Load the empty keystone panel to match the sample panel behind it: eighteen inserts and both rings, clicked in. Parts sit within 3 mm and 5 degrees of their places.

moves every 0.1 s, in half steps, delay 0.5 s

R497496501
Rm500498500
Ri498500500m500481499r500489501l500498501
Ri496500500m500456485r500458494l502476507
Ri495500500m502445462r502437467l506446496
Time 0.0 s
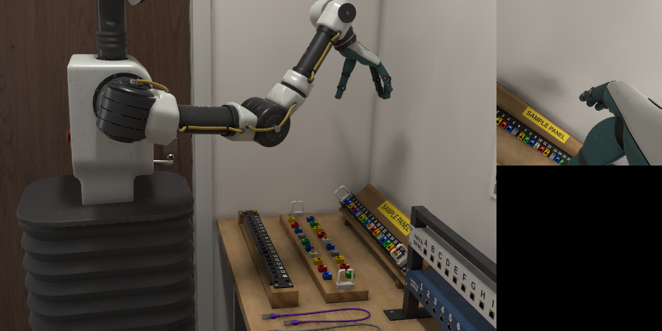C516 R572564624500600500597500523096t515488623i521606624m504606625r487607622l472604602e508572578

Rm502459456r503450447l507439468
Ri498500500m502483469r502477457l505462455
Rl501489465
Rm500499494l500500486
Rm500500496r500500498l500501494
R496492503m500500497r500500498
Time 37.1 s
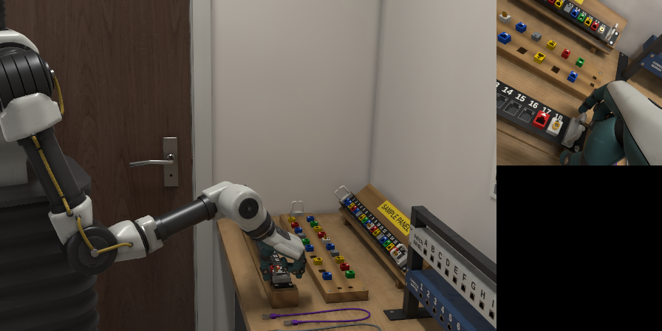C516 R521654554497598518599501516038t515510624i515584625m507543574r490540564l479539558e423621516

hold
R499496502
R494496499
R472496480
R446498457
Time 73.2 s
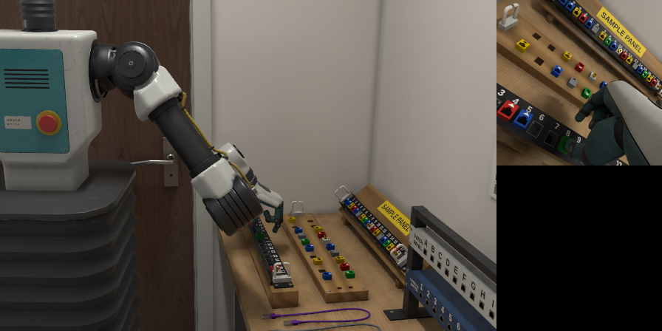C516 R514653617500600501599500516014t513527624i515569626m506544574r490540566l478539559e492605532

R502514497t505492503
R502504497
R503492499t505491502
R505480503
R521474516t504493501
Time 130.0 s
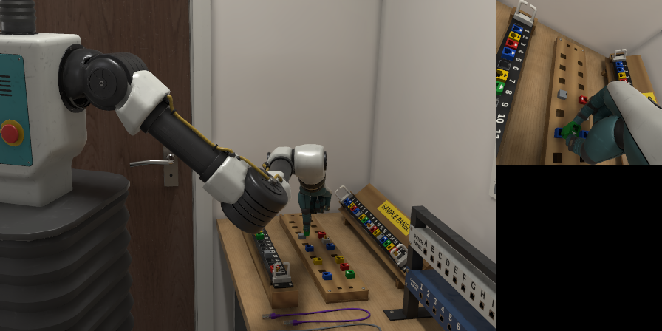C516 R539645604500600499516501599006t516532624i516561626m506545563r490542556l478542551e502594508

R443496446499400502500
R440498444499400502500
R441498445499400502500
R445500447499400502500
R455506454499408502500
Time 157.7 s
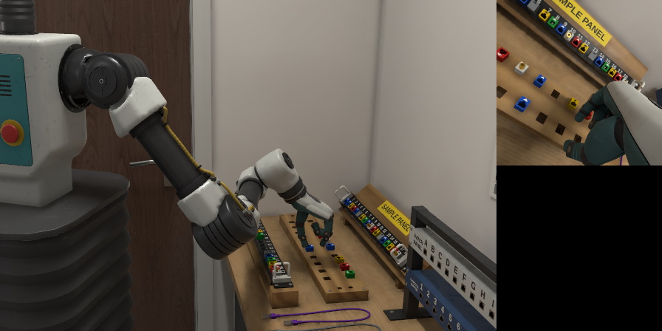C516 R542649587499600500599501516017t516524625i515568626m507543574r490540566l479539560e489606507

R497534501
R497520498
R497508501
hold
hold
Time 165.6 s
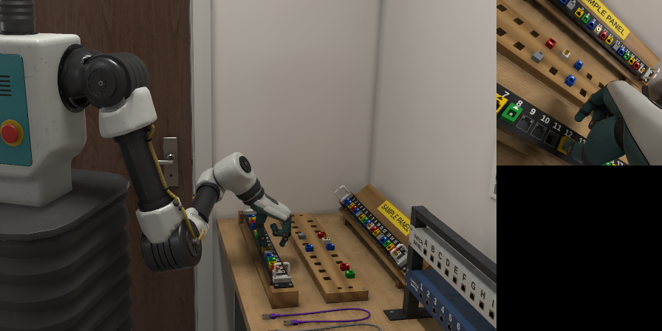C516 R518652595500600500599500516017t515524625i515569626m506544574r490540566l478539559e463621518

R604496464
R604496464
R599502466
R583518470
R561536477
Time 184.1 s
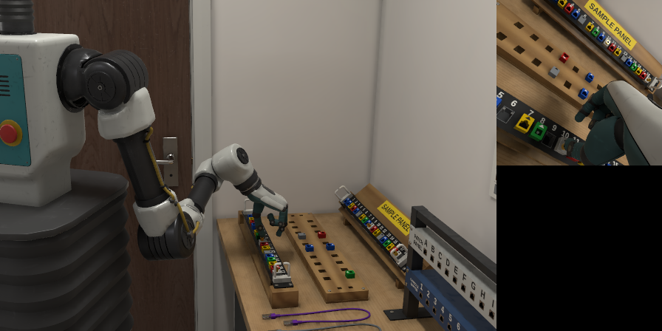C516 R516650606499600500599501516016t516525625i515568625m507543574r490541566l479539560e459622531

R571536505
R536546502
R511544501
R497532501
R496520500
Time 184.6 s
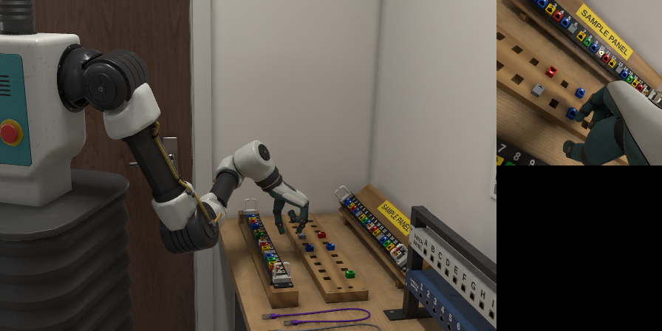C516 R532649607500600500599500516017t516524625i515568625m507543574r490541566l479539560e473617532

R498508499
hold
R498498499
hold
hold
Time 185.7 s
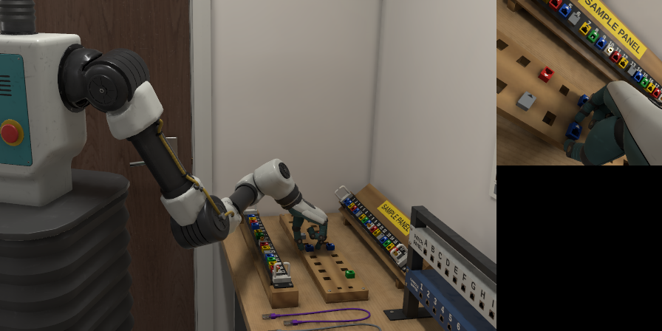C516 R542660608500600500599500516016t516525625i515568625m507543574r490541566l479539560e476615534

Rt501505498i501495498r500500499
Rt501509497i501491497m500500497r500500497l500500498
Rt501512496i502488496l501500497
Rm500500497r500500497
R498492499t501512497m500500497r500500497l501501497
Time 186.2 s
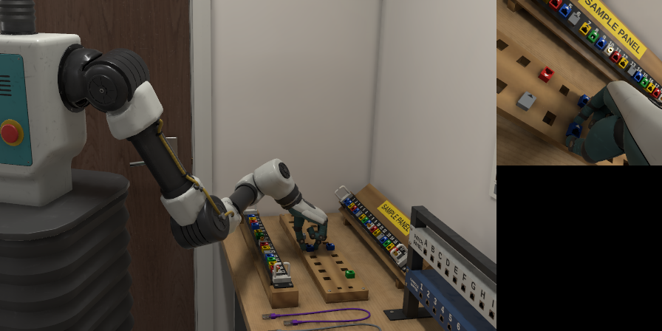C516 R542660608500600500599500516007t515531625i515562626m507543574r490541566l479539560e476615534

R498486499t501511497m500500497
R498470499m500500497r500500497l500500498
R498452499m500500497l500500498
R490438501m500500497r500501497l500500498
R476432503
R450440504m500500497r500501497l500501498
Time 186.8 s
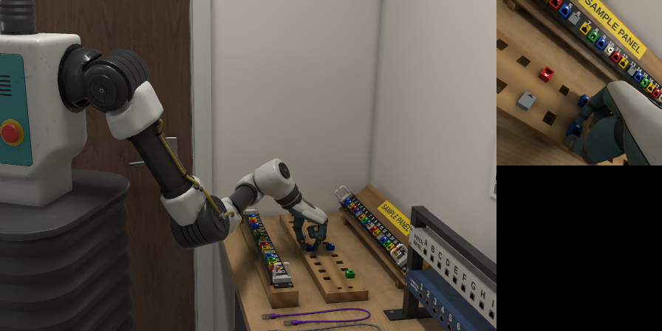C516 R542660608500600500599500516005t515532624i516561625m507543570r490541562l479539556e476615534

R421460506
R399480508
R389492510m500501499r500501499l500501499
R397500509
R409512507
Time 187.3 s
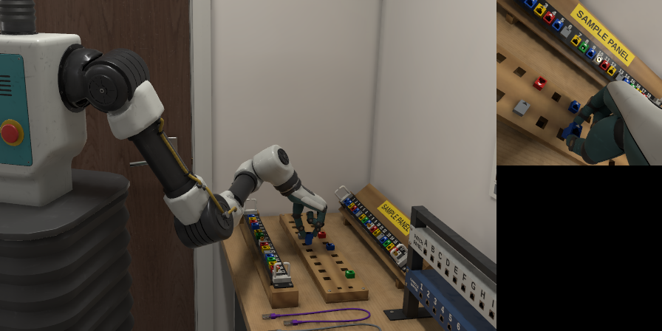C516 R540650608500600500599500516005t515532624i516561625m507544566r490541558l479540553e478614533

R435520505
R467526502
R490522501
R498512499
hold
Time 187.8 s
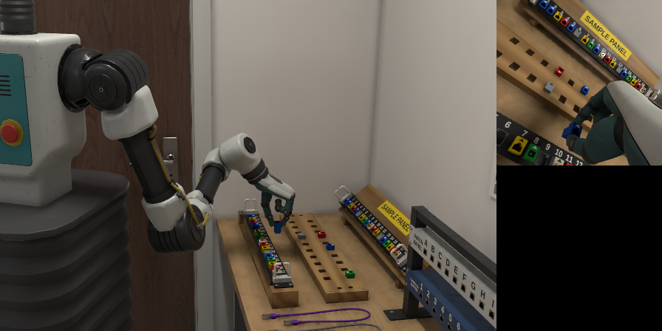C516 R518645610500600500599500516006t515532624i516561625m507544563r490542556l478542551e461620535

hold
hold
R497498501501504498500
R499502502
R499506502501504498500
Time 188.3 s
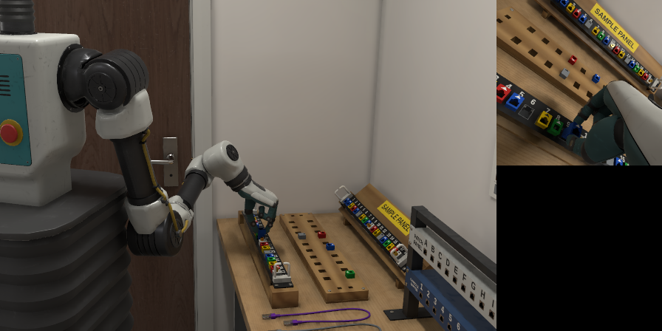C516 R510650610500600500599500516006t515532624i516561625m507545563r490542556l478542551e453622536

R499512502
R497518501
R497524498
R498518499
hold
hold
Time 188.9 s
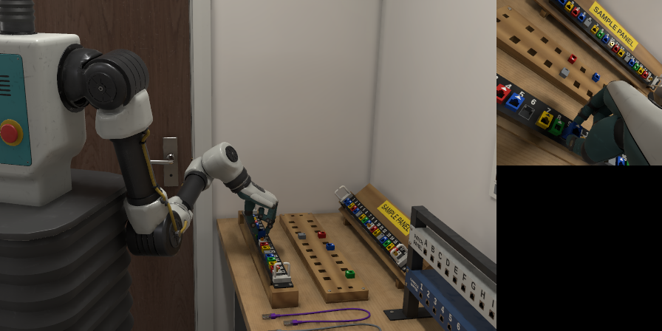C516 R510651611501600500599499514006t515532624i516561625m507545563r490542556l478542551e452622536

hold
Rt501506498i501494498
Rt500499500i500499500
Rt500498500i500502500
Rt500496500i500504500
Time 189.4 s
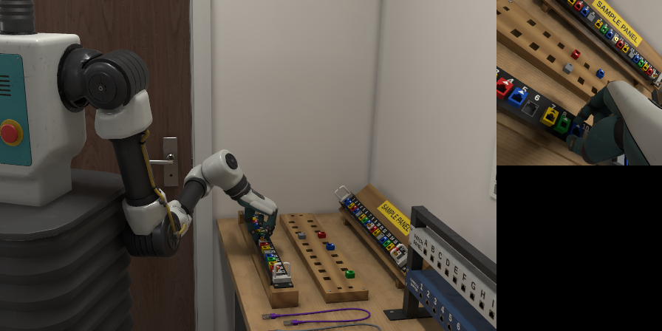C516 R510655611501600500599499514006t515532624i516561625m507545563r490542556l478542551e451622535

Rt500495500i499507500m500500502r500499502l500499501
Rm500499505r500497503l501497503
Ri499503500m500500506r500499506l500499504
Rm500498505r500499504l500499503
R498488499m499498504r500500503l500501504
R500472500500498500500m499499504r500500502l501499504
R510468503r500500502l501499504
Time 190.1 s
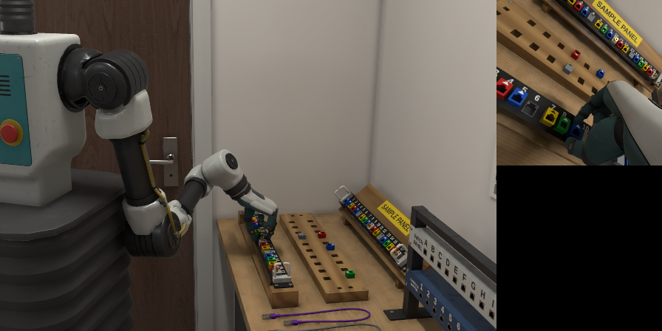C516 R510655611501600500599499514013t515528624i515565625m507545564r490542556l478542551e451622535

R525478505499498502500r500500502
R528496504499498502500i500499500m500501501r500500502
R517508503m500501501r500500502
R502518501
R492528498m500501501
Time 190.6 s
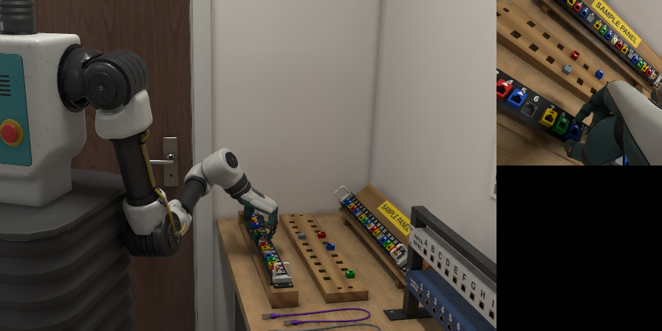C516 R510654610501600500599499514015t515525624i515569626m506542571r490540562l478540557e452622535

R490528497
R491526495
hold
Rt501494502
Rt501492502
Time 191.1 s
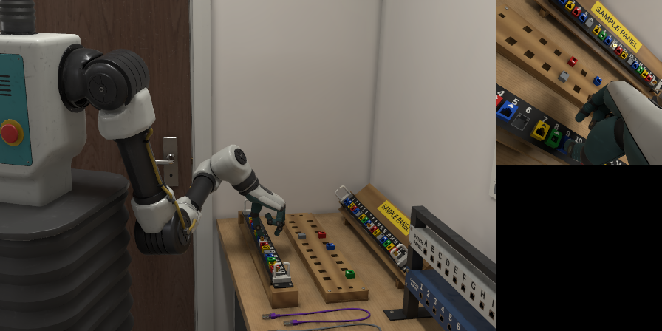C516 R515653611500600500599500515016t515525624i515569626m506543573r490540565l479539559e456621536

R497518498t501491503
R497508498
R498494499t501490503
R499482502t501490502
R503474504t500490501
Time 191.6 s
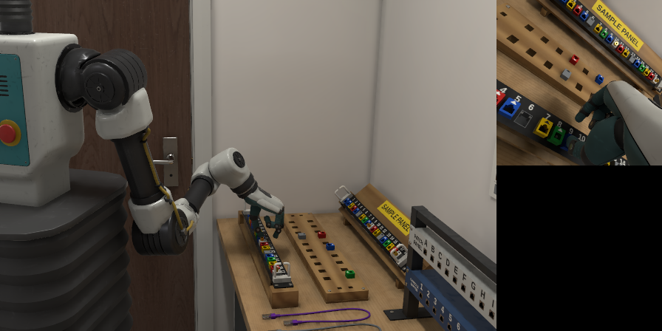C516 R514654611500600501599500515011t515530623i515568626m506543574r490540566l479539559e456621536

R517470514
R537474528t499500500
R559482542t499505499
R571492549
R577498552t500504499
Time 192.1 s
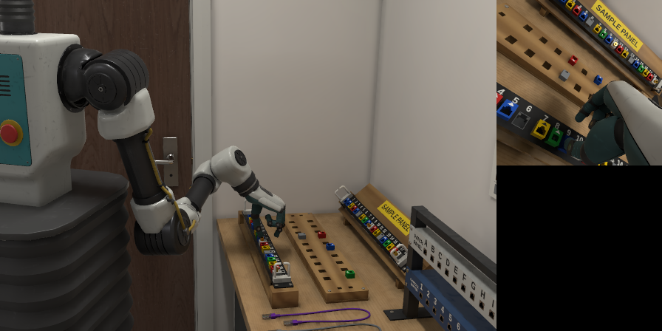C516 R515653611499600500599501515015t516526625i515568626m506543574r490540566l479539559e457621536

R573506550
R561520543
R543534530
R521542516
R507542504
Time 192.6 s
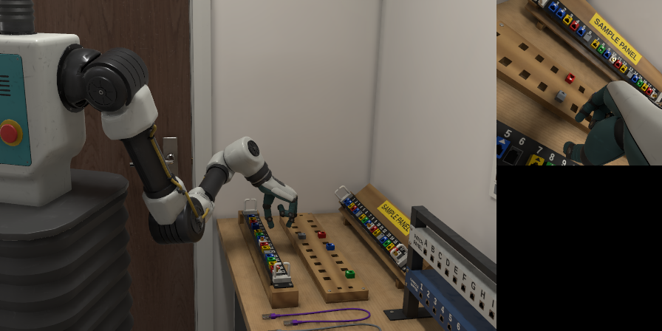C516 R525649618500600500599500515018t515523625i515568626m506543574r490540566l479539559e465617544

R498532499
R497520498
R497508498
R497500498
hold
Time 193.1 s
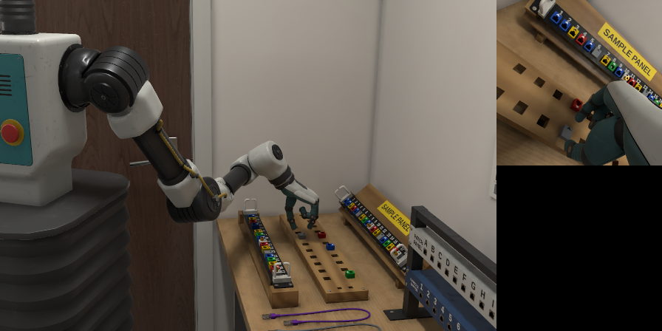C516 R538655627500600500599501515016t515525624i515568626m506543574r490540566l479539559e471611555

hold
hold
hold
hold
hold
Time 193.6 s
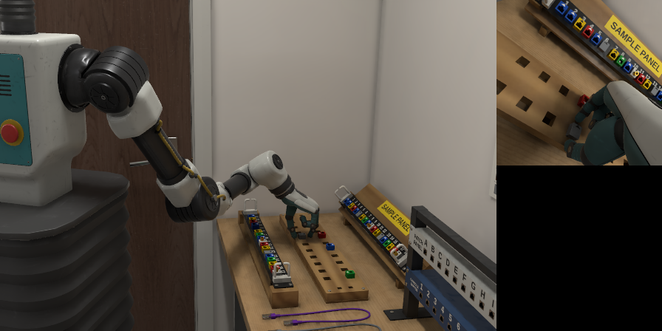C516 R538660627500600500599500515016t515525624i515568626m506543574r490540566l479539559e470611555

Rt500505500i500494500
R497496498
Rt500505500i501493500
Rt500504500i501493500
Rt500504500i501494500
Rt500502499i500496499
Rt501506498i501493497m500500499r500500499l500501499
Rt501510497i502489496m500500497r500500497l501500497
R498492499t501512497i502488496
R497484498m500500497r500500497l501500497
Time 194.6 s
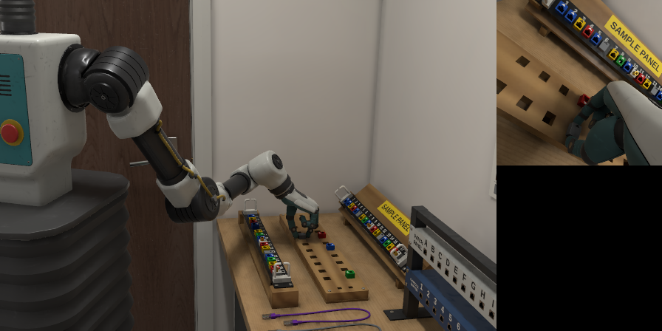C516 R538660627500600500599500515008t515530625i515562626m506544574r490540566l479539559e470611555

R498468499m500500497r500500497
R498452499m500500497l500500498
R491438500m500500497r500500497l500500498
R478432499
R451442498m500500497r500501497l500501498
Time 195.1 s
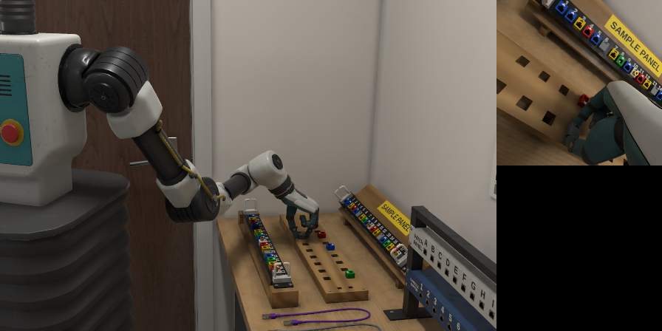C516 R538660627500600500599500515006t515531624i516560626m506544572r490540563l479539557e470611555

R422460500
R400478499
R393490500m500500497r499501499l500501499
R397500500
R409512500
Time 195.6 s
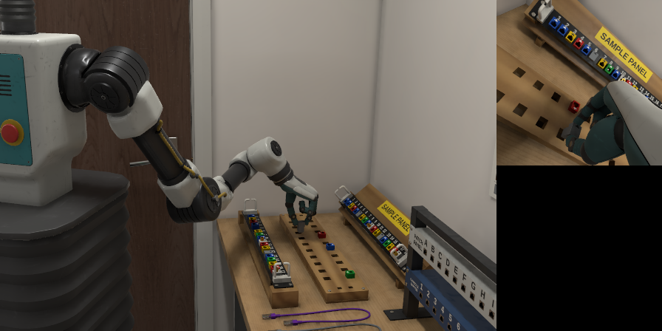C516 R537650627500600500599500515006t515531624i516560626m506544568r491540559l479539554e471611554

R436520499m500501499r500501499l500501499
R466526499
R489522499
hold
hold
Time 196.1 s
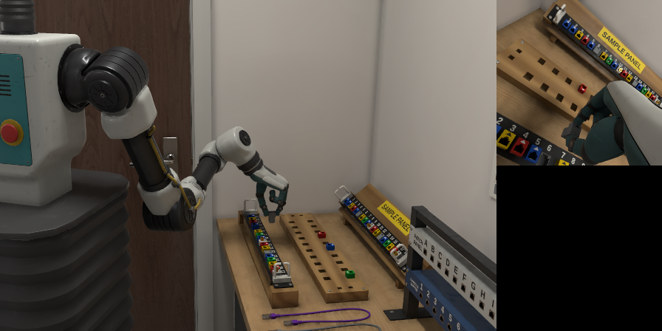C516 R515645628500600500599500515006t515531624i516560626m507544564r490541557l479541552e456616553

hold
hold
R498498499
R500500500
R500506500
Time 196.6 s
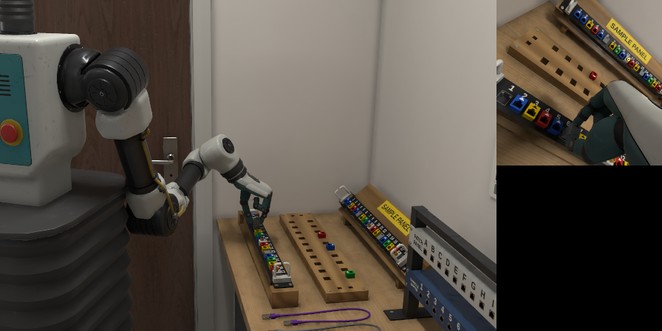C516 R507650628500600500599500515007t515531624i516560626m507545563r490542556l478542551e449618552

R500510500
R498520499
R498524499
R497516498
R498506499
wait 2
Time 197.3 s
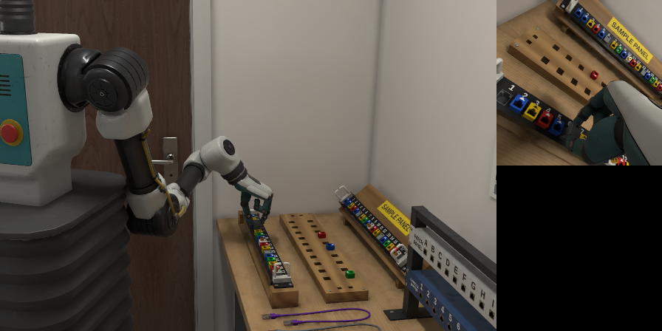C516 R508651628500600500599500515007t515531624i516560626m507545563r490542556l478542551e449618552

hold
Rt501506498i501494498
Rt500499500i500499500
Rt500498500i500502500
Rt500496500i500504500
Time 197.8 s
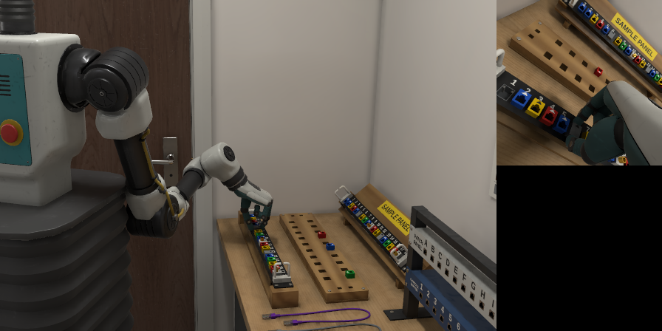C516 R508655628500600500599500515007t515531624i516560626m507545563r490542556l478542551e449618551

Rt500494500i500508500m500500502r500499502l500499501
Rt500495500i499507500m500497504r500497503l500500503
Rt500499500i499504500m500499505r500499506l500499504
Rm500500506
R498488499t500501500m500500503r500499503l501498505
R500472500i500499500m500500502r500500502l501498503
R510468503m500500502r500500502l501499503
R525478505r500500502
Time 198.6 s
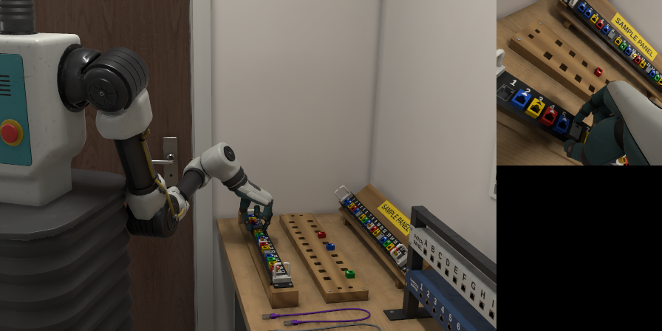C516 R508655628500600500599500515017t515524624i515569626m507543565r490540559l478541553e449618551

R528496504m500500502r500500502
R517506503m500500502r500500502l500500501
R502514501m499500502
R494520499m499500502
R491526495m500500502
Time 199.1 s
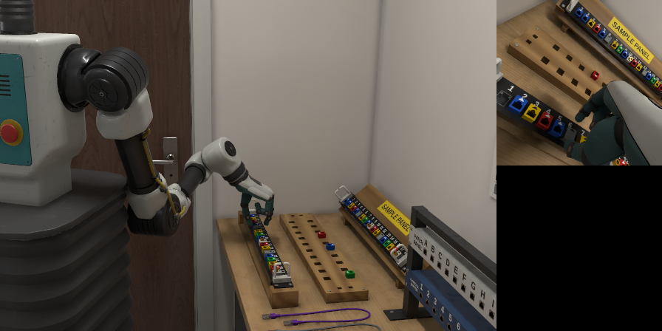C516 R509651628500600500599500515016t515525624i515569626m507543570r490540564l479539558e450618552

hold
hold
hold
R498514499
R500504500t500498502
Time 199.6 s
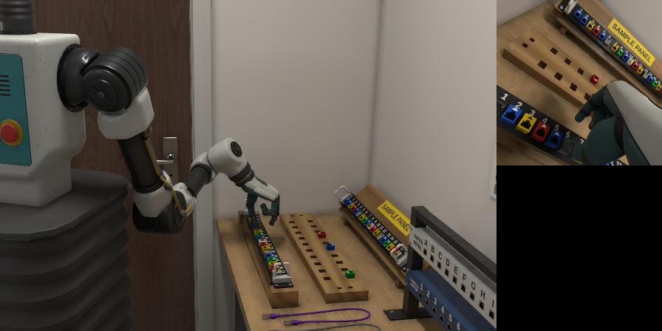C516 R512652629500600501599500515015t514526624i515568626m506543573r490540566l479539560e453617553

R500492500t500497502
R504480497
R526474487503500499500
R554472473507500499500t500501499
R581484458509500500500
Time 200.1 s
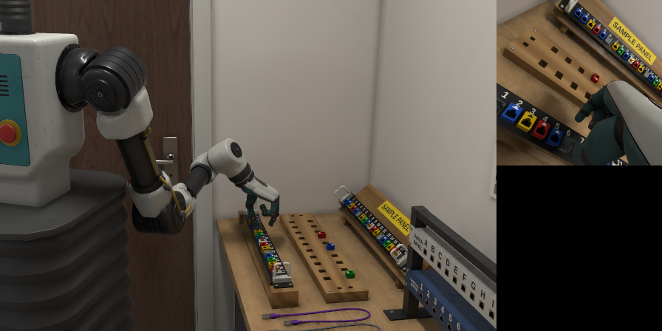C516 R512653629499600501599501515014t515527624i515568626m507543574r490540566l479539560e453617553

R597490453511500501500
R606496449511500501500
R605494451513500501500
R603498450512500500500
R600502452511500501500
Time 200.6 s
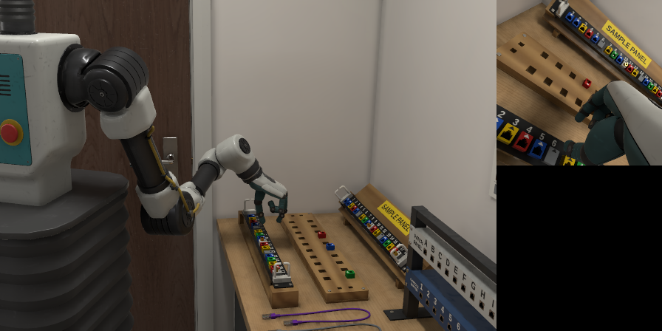C516 R519649626499600503599500515016t515525625i515568626m507543574r490540566l479539560e458617551

R584518460511500501500
R564536467509500500500
R533546482
R513544493503500499500
R500532500
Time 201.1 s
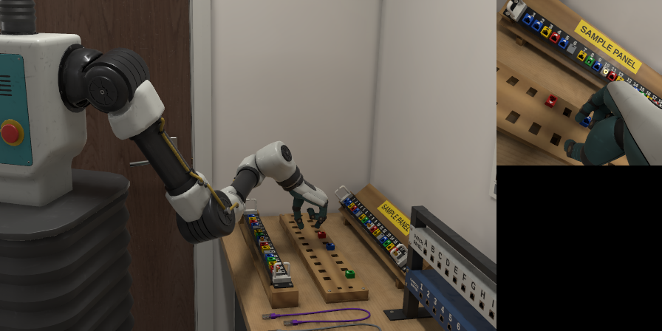C516 R544649614498599512599500515016t515525624i515568626m507543574r490540566l479539560e478613536

R497520501
hold
hold
hold
Rt500505500i500494500
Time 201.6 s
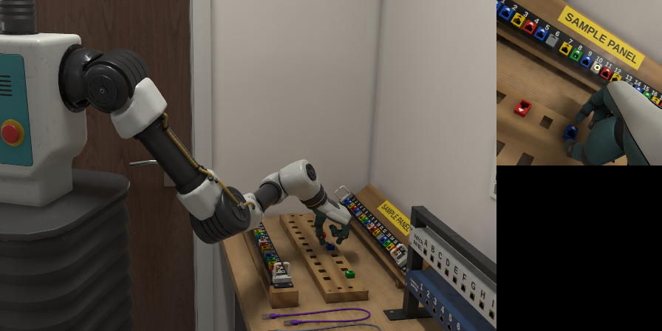C516 R555658609497598517599500516016t515525624i515568626m507543574r490540566l479539560e486610530

hold
Rt500505500i501493500
Rt500504500i501493500
Rt500504500i501493500
Rt500503499i500495498
Rt500507498i501492497m500500498r500501498l500500498
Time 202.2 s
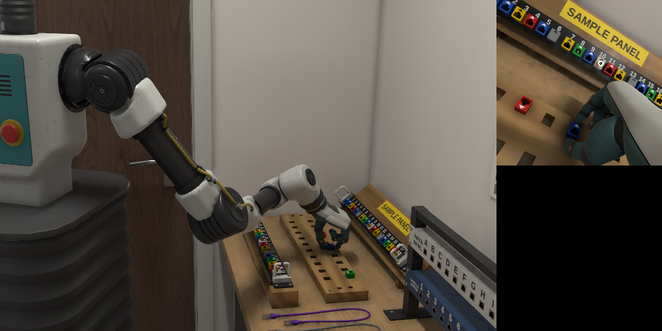C516 R555660609497598517599500516012t515527624i515566626m507543574r490540566l479539560e485610531

Rt501512496i502488495m500500497r500500497l501500497
Ri502489496m500500497r500500497
R498488499t501513496i502488496m500500497r500500497l501501497
R498478499t501512497m500500497r500500497
R498460499i502487496m500500497r500500497l500500498
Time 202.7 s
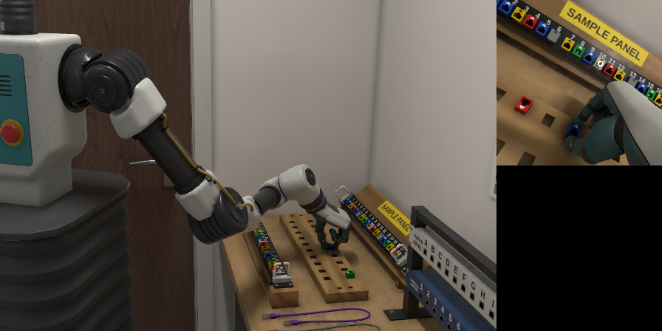C516 R555660609497598517599500516007t515530625i515560626m507543574r490540566l479539560e485610531

R496446500m500500497r500500497l500500498
R485432510
R469432524i502488496m500500497r500501497l500501498
R444448547
R423472565m500500497l500501498
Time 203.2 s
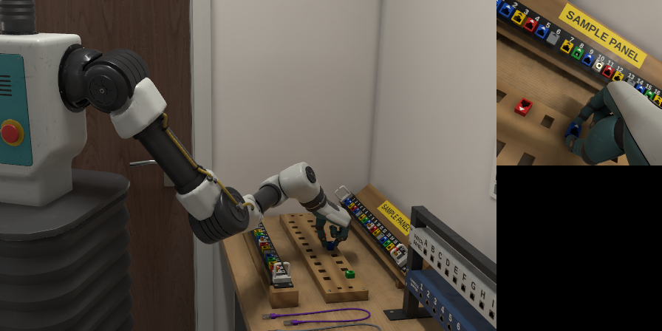C516 R555658609497598517599500516006t515531624i516560626m507544569r490540561l479540555e485610530

R410488576r499501499
R407494577
R408496575m500501498r499501499l500501499
R408498575
R408498575
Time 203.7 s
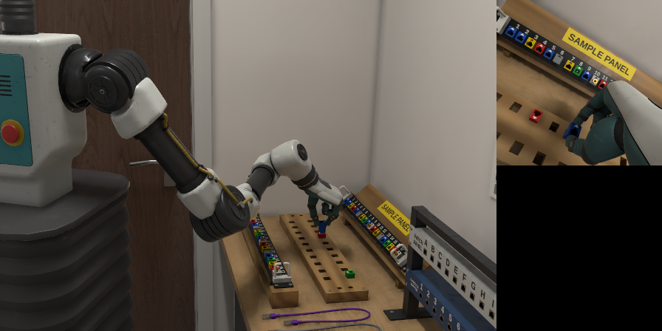C516 R549645615497598517599500516006t515531624i516560626m507544565r491541557l479541552e486609532

R407496577
R407496577
R410498576
R420506566
R434514553
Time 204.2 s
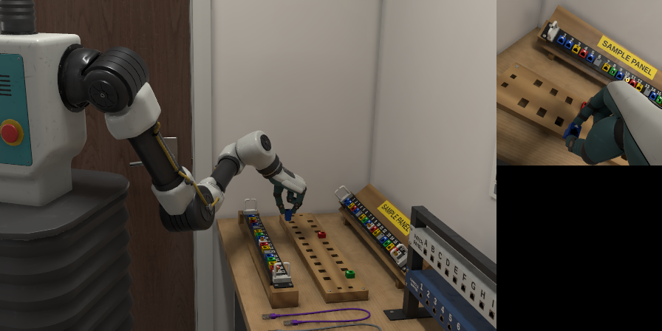C516 R527645633497598517599500516006t515531624i516560626m507545563r490542556l478542551e468614550

R458522530
R483524511
R497516498
hold
hold
